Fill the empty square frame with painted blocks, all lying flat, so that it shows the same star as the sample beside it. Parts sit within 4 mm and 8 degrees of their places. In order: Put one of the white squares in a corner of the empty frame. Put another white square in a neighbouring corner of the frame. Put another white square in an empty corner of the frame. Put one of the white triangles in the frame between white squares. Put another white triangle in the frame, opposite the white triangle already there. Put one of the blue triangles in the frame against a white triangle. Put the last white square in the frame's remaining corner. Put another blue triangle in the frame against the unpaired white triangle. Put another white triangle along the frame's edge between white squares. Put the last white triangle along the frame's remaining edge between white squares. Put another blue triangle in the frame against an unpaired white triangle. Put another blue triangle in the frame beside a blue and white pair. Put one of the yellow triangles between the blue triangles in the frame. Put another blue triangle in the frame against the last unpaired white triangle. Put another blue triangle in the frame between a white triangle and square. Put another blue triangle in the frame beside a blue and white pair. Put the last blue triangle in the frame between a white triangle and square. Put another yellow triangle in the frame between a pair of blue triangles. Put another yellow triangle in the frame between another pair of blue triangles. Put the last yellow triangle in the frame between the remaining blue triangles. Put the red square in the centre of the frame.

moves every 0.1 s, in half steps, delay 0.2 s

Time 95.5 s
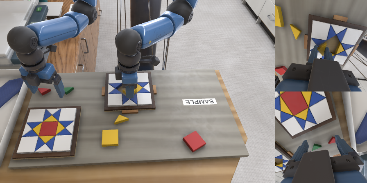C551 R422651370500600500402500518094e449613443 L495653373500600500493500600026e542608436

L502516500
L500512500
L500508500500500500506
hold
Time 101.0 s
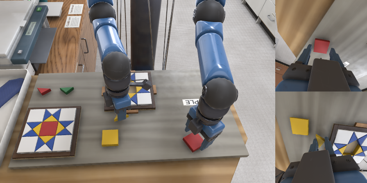C551 R488656351500600500463500593025e469607428 L550655329500600500450500587064e560593408

R493496566502428500500
R493500572502420502500
R494500575500418500500
R494500573500420500500
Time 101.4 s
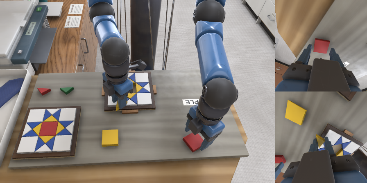C551 R487651362500600500427500568025e468612438 L550655329500600500450500587064e560593408

R494504563502428500500
R495508551502440502500
R497508535500460502500
R497506521500476500500
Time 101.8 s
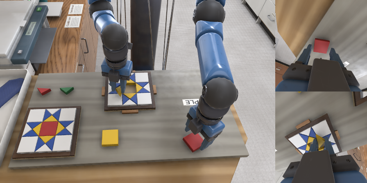C551 R485652378500600500401500516025e465616451 L550655329500600500450500587064e560593408

R499502510
hold
R500500500500500500500
hold
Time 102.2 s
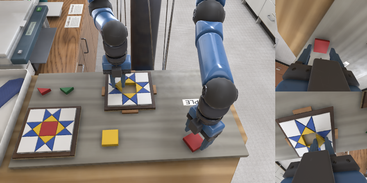C551 R485653383500600500400500494025e463617457 L550655329500600500450500587064e560593408

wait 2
R500504500500498500500 L500506500
R500512500 L500514500
R500516500 L500520500
R500516500 L500520500
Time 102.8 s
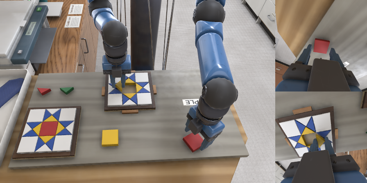C551 R485654383500600500400500493025e463617457 L550656329500600500450500587064e560593408

R500514500 L500516500
R500508500 L500510500
hold
R500500500
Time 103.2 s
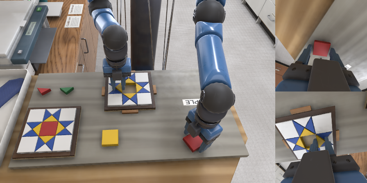C551 R485657383500600500400500493025e463617457 L550660329500600500450500587064e560593407

R500500500500500500510 L500500500500500500486
R500500500500500500506
hold
hold
hold
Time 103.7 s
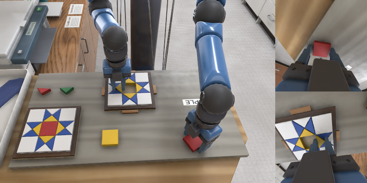C551 R485658383500600500400500493025e463617457 L550661329500600500450500587057e560593407

hold
hold
hold
hold
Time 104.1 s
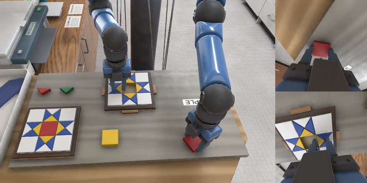C551 R485658383500600500400500493031e463617457 L550661328500600500450500587053e560593407

hold
R500490500 L500482502
R498482500 L498464502
R490478499500502500500 L489462510500502500500
R475476497500504500540 L477468523500506500500
R452476490498506500540 L457478544500510500500
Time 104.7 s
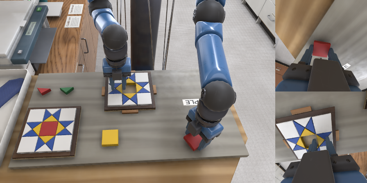C551 R485656383500600500400500493031e463617457 L550657329500600500450500587053e560593408

R429478485498508500540 L438488561500514500500
R415478483496508499540 L423494573502518498500
R409478480492510499540 L418498580502520500500
R407478480492512501527 L416500582500520500500
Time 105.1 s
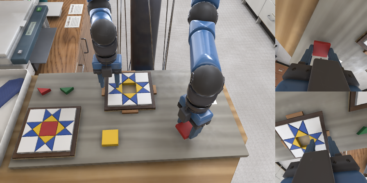C551 R475651381500600499400500498052e462617456 L541652338500600499456500590053e557600416

R407478480492510503500 L418500582500520500500
R405478480493510505500 L418500582502520500500
R405478480495512505500 L416502582502520502500
R405478480494512503500 L416504582502520502500
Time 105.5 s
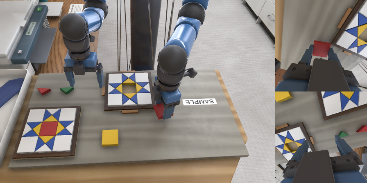C551 R454646376501600493400501505094e459617454 L523651355501600499471501596053e551607429

R407480480496510503500 L418504580500518500500
R417480483497508504500 L429504572500516500500
R434484487499508504500 L441506558502514502500
R455488492498506502500 L459504540502510502500
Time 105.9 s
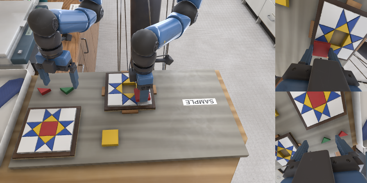C551 R433641372498599489401500514094e454615449 L505652373500600499485501599053e547610439

R473492494 L477502523500506500500
R490498497500502502500 L491502511
hold
R500498500 L500500500
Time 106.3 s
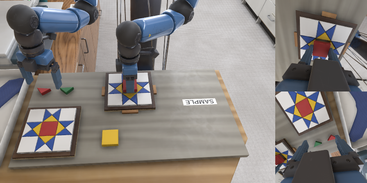C551 R422639370496599488402499517094e450614445 L495653383500600500493500600053e545611443

hold
hold
hold
L500504500
L500510500
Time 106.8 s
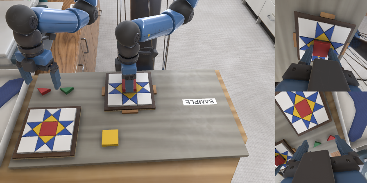C551 R422639370496599488402498518094e450614444 L495653383500600500493500600053e545611443

L500516500
L500518500
L500512500
L500506500500500500510
